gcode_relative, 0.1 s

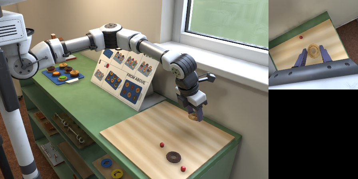R 605 -523 92, 34 -15 -93, -40 -92 0, 43. Camera -80 -787 560, 69 56 -46, 63 -77 0

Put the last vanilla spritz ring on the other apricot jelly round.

G91 G1 X-5.2 Y22.9 Z2.5 A0.8 B0.8 C1.4 S41.0
